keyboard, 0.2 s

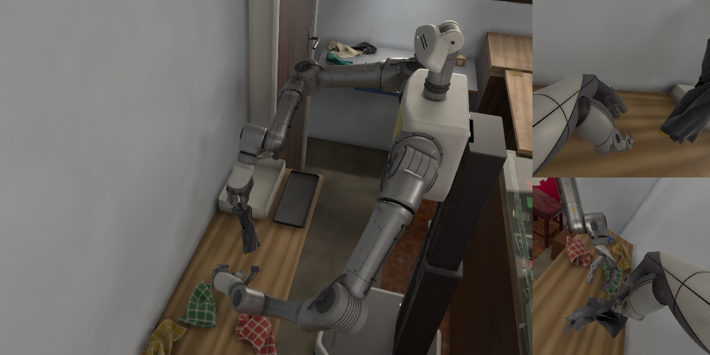R -65 1105 1120, 0 100 0, -45 0 -89, 0, tips 17 41 135, 25 53 135, 6 53 136, -11 51 132. L -96 1294 997, 22 62 75, 96 0 -29, 40, tips 14 -23 134, 25 -78 135, 6 -79 135, -11 -79 132. Base. Camera 1371, 1 66 75, 100 -1 0

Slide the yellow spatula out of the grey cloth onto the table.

R> r9 L> d6 f7 w10 i1
